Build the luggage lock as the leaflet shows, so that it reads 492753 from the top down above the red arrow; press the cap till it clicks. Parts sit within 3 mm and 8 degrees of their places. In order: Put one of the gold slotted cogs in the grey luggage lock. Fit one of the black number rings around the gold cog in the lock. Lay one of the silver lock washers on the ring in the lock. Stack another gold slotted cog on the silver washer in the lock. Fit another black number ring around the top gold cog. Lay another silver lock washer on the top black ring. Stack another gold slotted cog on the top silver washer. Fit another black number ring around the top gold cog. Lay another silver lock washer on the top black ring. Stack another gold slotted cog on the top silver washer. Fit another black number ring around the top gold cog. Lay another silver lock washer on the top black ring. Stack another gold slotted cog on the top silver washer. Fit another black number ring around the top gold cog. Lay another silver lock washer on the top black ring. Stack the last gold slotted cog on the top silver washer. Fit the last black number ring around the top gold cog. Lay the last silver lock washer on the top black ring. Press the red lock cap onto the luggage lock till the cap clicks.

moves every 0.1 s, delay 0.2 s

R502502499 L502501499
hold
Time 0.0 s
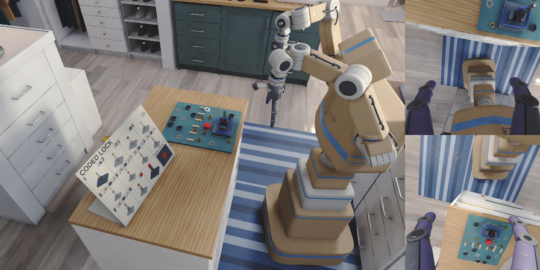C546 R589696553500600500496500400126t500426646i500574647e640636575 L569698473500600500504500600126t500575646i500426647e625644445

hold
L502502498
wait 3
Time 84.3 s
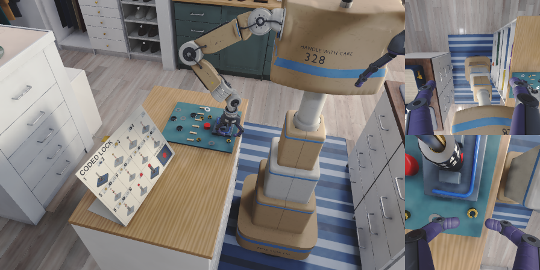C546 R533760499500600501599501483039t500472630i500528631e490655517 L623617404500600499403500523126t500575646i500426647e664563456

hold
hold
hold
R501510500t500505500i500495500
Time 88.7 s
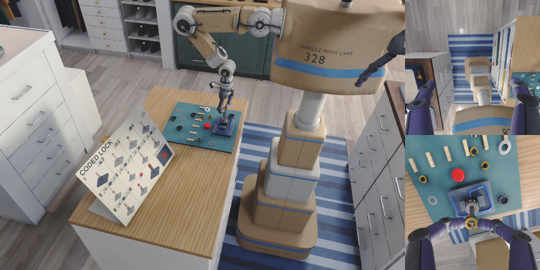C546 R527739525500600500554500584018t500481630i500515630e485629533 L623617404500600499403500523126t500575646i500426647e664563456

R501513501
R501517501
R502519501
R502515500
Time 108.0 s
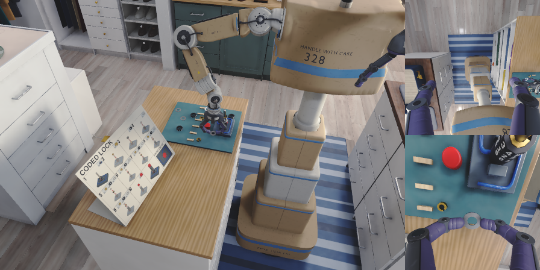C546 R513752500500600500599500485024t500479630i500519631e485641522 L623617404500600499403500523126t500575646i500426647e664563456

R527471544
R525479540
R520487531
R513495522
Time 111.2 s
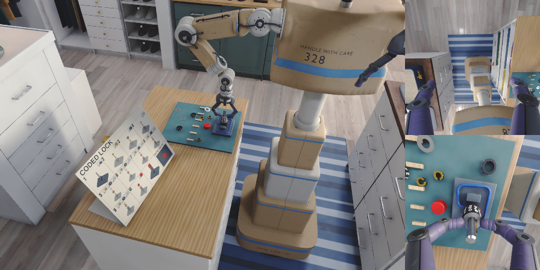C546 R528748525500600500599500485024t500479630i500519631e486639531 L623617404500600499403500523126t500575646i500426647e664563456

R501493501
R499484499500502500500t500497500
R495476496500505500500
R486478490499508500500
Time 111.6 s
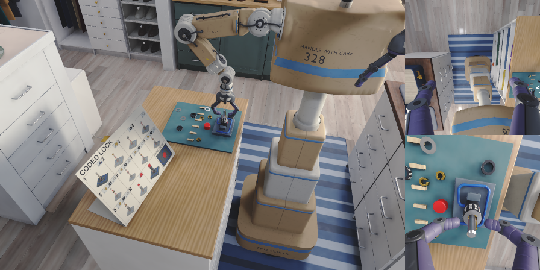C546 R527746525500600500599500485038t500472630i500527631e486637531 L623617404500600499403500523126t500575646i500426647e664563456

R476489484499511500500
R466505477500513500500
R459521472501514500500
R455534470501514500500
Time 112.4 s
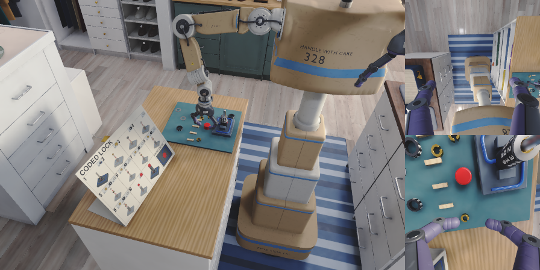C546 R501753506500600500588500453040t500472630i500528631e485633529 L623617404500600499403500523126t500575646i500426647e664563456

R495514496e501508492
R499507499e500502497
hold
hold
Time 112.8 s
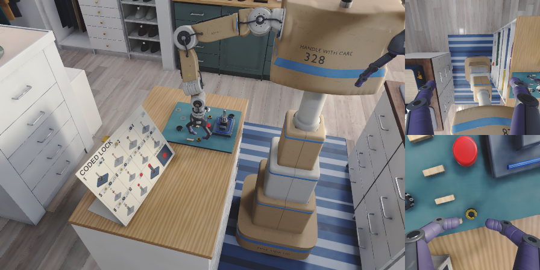C546 R495762502500600500585500448040t500472630i500528631e485641523 L623617404500600499403500523126t500575646i500426647e664563456

R501500501
R501502500t500508500i500495500
R501509500
R501516501500499500500t500506500i500495500
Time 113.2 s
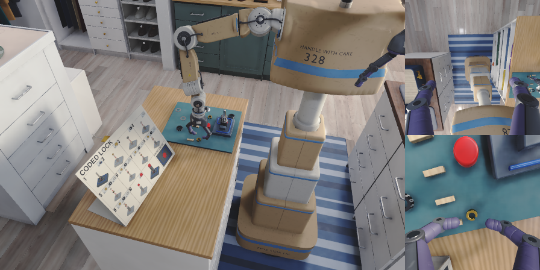C546 R495762502500600500585500448040t500472630i500528631e485642522 L623617404500600499403500523126t500575646i500426647e664563456

R501517501i500495500
R501513500i500495500
R501508501t500501500i500495500
Rt500502500i500495500
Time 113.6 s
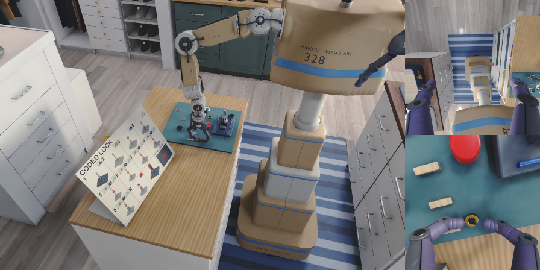C546 R495768502500600500586500449026t500479630i500522631e486646520 L623617404500600499403500523126t500575646i500426647e664563456

R501501501t500503500i500495500
Rt500504500i500495500
Rt500499499i500499499
Rt500499499i500499499
hold
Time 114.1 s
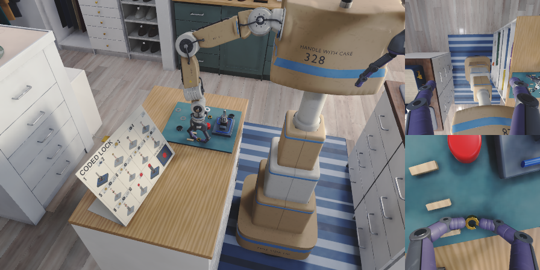C546 R495769502500600500586500449019t500482631i500517631e487647520 L623617404500600499403500523126t500575646i500426647e664563456

Rt500502500i500498500
hold
R501496501
R502491501i500498499
R504481502499498500500
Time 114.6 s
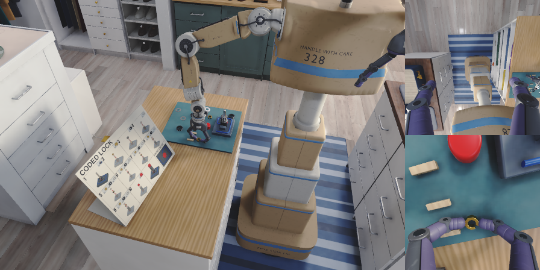C546 R495769502500600500586500449019t500481630i500517631e487647520 L623617404500600499403500523126t500575646i500426647e664563456

R508472505500494500500
R516464512500487500500t500501499
R527460519500480500500
R537458526500472500500
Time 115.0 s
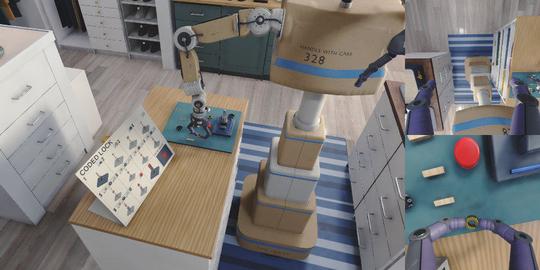C546 R496761503500600500588500452019t500481630i500516631e485641523 L623617404500600499403500523126t500575646i500426647e664563456

R544461530500466499500
R547467532500464499500
R545474531500465500500
R537485526500471500500
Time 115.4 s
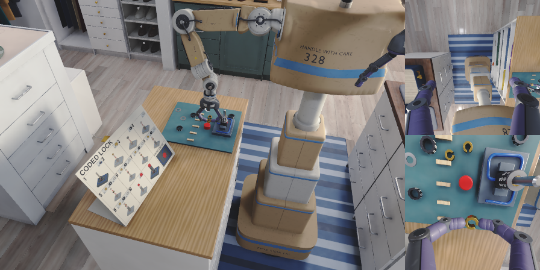C546 R510743513500600500599500489019t500481630i500516631e485627532 L623617404500600499403500523126t500575646i500426647e664563456

R528495519500479499500
R517501512500488499500
R508502506500495500500
R503502503
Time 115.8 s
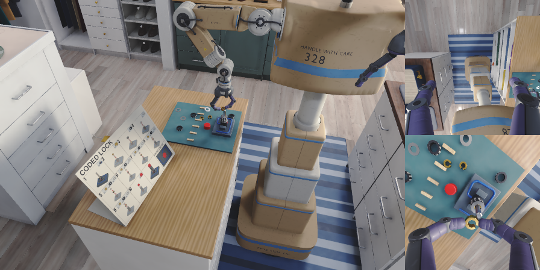C546 R526735524500600500595500531019t500481630i500516631e485626535 L623617404500600499403500523126t500575646i500426647e664563456

hold
hold
R501503501499499500500t500502499i500497499
R501506501499498500500t500503499i500495498
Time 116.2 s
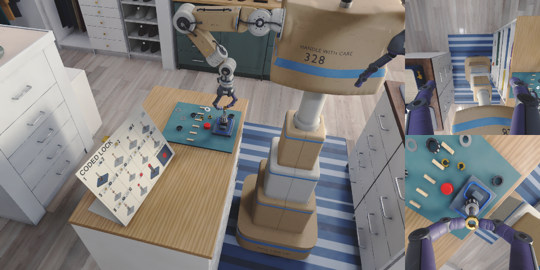C546 R528736525500600500593500536019t500481630i500516631e485627534 L623617404500600499403500523126t500575646i500426647e664563456

R501507501
R501508501
R501510501t500503499i500495498
R501511501
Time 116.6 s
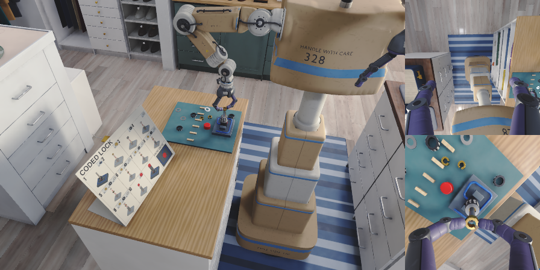C546 R528738525500600499593500537018t500481630i500516630e485629534 L623617404500600499403500523126t500575646i500426647e664563456

R502512501
R502513501
R501513501
R501513501
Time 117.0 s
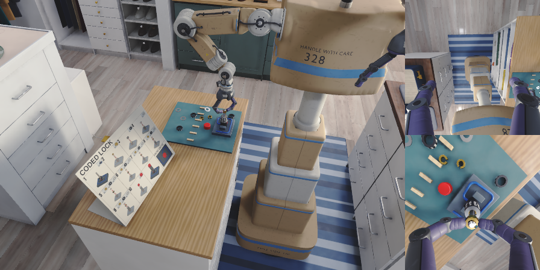C546 R528742525500600499593500537018t500481630i500516630e485633533 L623617404500600499403500523126t500575646i500426647e664563456

R502511501
R501507501
R501505501
hold
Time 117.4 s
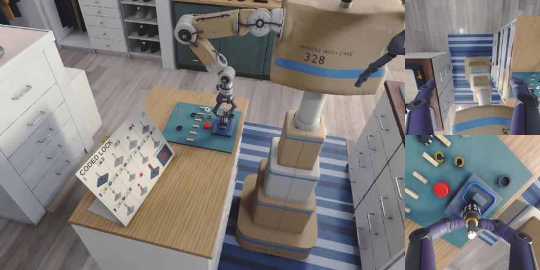C546 R528747525500600499593500537017t500481630i500515630e486637531 L623617404500600499403500523126t500575646i500426647e664563456

R501502501
hold
hold
Rt500502499i500496499
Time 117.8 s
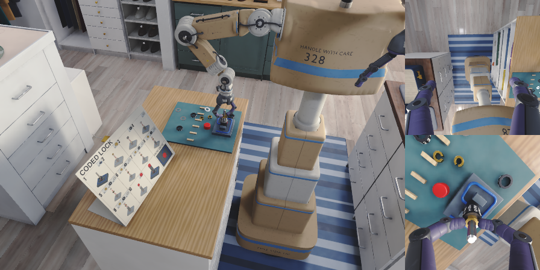C546 R527748525500600499593500537017t500481630i500516630e486638531 L623617404500600499403500523126t500575646i500426647e664563456

R501500501t500501500i500499500
R501499501t500499500i500501500
R502498501t500497500i500503500
R503496502t500495500i500505500
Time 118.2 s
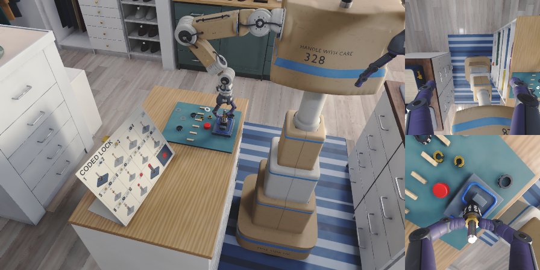C546 R527748525500600499593500537018t500481630i500516631e486638531 L623617404500600499403500523126t500575646i500426647e664563456

R504493504500501500500t500485501i500516499
R506484509500503500500t500488501i500514500
R508477514500507500500
R512480519500512500500t500499500
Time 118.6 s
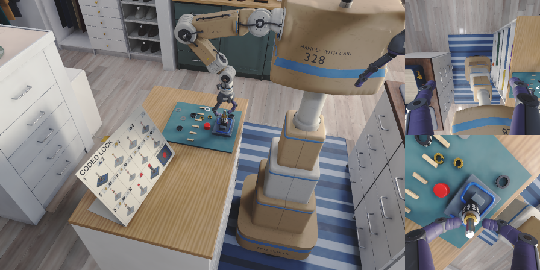C546 R528745526500600499593500536039t500471631i500526631e486637531 L623617404500600499403500523126t500575646i500426647e664563456

R514489523500517500500i500501500
R514506525500520500500t500501499
R514522525500522501500
R514534524500522501500
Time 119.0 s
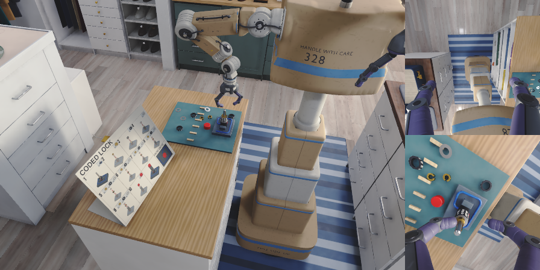C546 R533738534500600500599500517048t500467631i500532631e486634534 L623617404500600499403500523126t500575646i500426647e664563456

R513540523500521500500
R511539518500517500500
R509535514500512500500
R506525509500507500500
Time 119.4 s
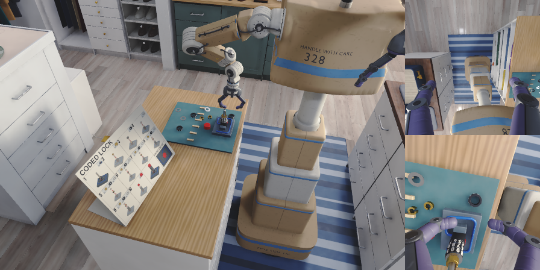C546 R538753544500600500599500485048t500468630i500532631e491652535 L623617404500600499403500523126t500575646i500426647e664563456

R503515504
R501507501501501501500
R501503500
R501501500500500500500
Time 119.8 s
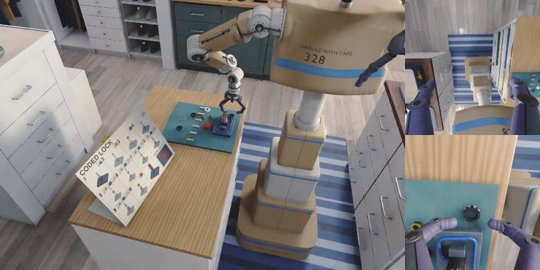C546 R540762547500600499597500476048t500468630i500532631e496661535 L623617404500600499403500523126t500575646i500426647e664563455

hold
hold
R501510501t500504500i500495500
R501518501
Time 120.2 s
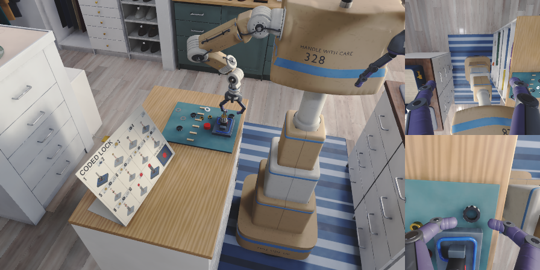C546 R540762547500600500597500476048t500468630i500532631e496661535 L623617404500600499403500523126t500575646i500426647e664563455

R501517501i500495500
R501513501t500506500i500495500
R501508501i500495500
Ri500495500
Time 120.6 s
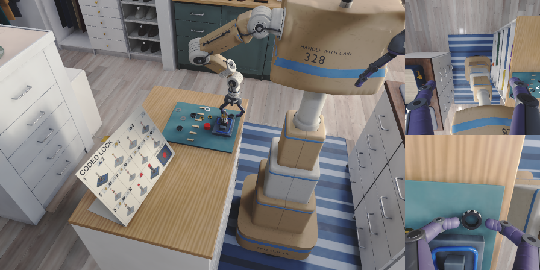C546 R540768547500600500597500476039t500472630i500527631e497664534 L623617404500600499403500523126t500575646i500426647e664563456

Rt500502500i500495500
Rt500498500i500499500
R500502501t500498499i500499499
Rt500500499i500498499
Ri500497499
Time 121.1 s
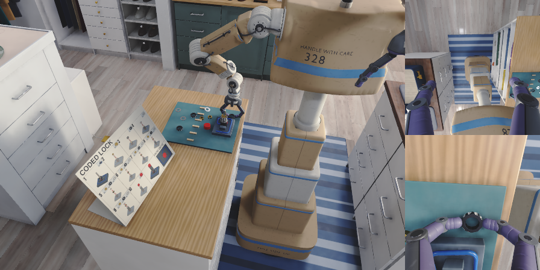C546 R540769547500600500597500476032t500475630i500523631e498665534 L623617404500600499403500523126t500575646i500426647e664563456

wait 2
R502498500
R502492500
R501484501
R501477501500502500500
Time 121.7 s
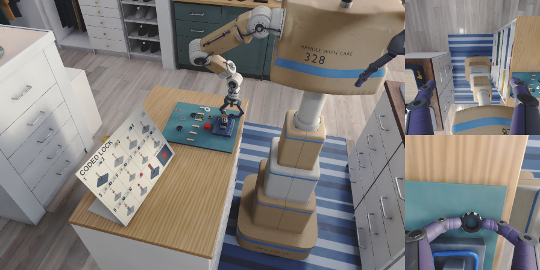C546 R540769547500600500597500476031t500475630i500522630e498664534 L623617404500600499403500523126t500575646i500426647e664563456

R500469500500506500500
R499464498500510500500
R495461490499515500500
R491463481499519500500
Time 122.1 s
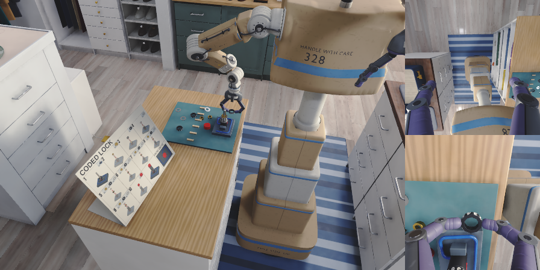C546 R540759547500600500596500472031t500475630i500522630e494658536 L623617404500600499403500523126t500575646i500426647e664563456

R485466471500521500500
R482471464499522500500
R483479465499521500500
R485486470500519500500
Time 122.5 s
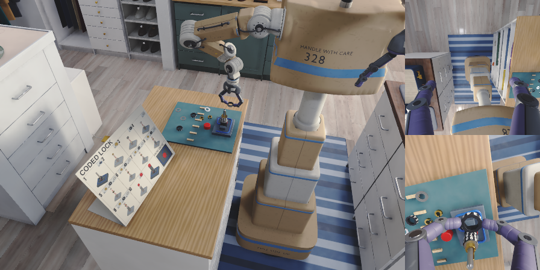C546 R535742539500600501585500448031t500475630i500522630e488643536 L623617404500600499403500523126t500575646i500426647e664563455

R489494480500516500500
R494500490500512500500
R499503497500506500500
R501503500500502500500
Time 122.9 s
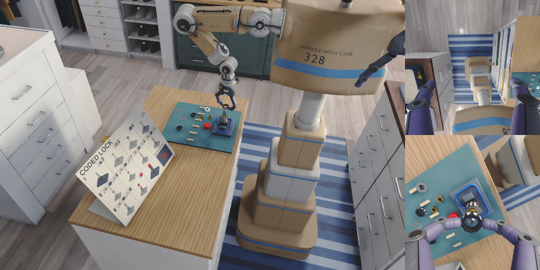C546 R528735526500600500567500426031t500475630i500522630e485627534 L623617404500600499403500523126t500575646i500426647e664563456

hold
hold
hold
R502502501501500500500t500502500i500498500
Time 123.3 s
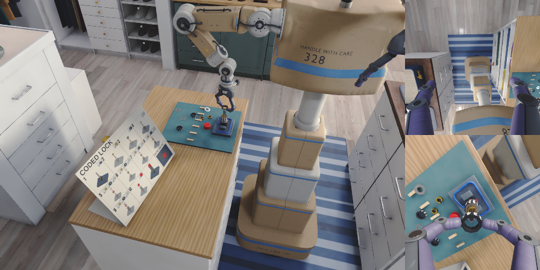C546 R528736525500600500563500422031t500475630i500522630e485627534 L623617404500600499403500523126t500575646i500426647e664563456

R501505501503501501500i500497499
R501510501
R501515501t500502499
R502517502
